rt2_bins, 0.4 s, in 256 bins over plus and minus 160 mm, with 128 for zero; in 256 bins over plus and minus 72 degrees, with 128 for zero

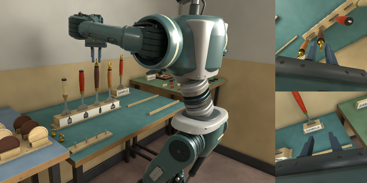R 474 -331 208, 87 -7 -50, -9 -100 0, 42. L 545 76 320, 0 0 -100, 75 66 1, 24. Base. Camera -373 782 502, 62 -72 -30, -75 -66 4

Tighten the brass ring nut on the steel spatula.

0 128 128 128 128 128 128 157 128 127 128 127 128 70 255 128 128 128
